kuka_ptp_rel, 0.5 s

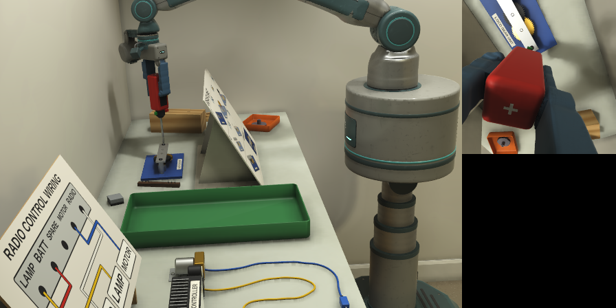R joints -1 59 49 1 73 135, 767 15 220, -1 2 -100, 71 -70 -2, 41. Torso joints 246. Base. Camera 548 1839 657, 0 -94 -34, -100 2 -5

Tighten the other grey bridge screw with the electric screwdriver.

PTP_REL {A1 0.00, A2 -1.29, A3 0.00, A4 -0.01, A5 1.18, A6 0.03}
GRIP(31.6)
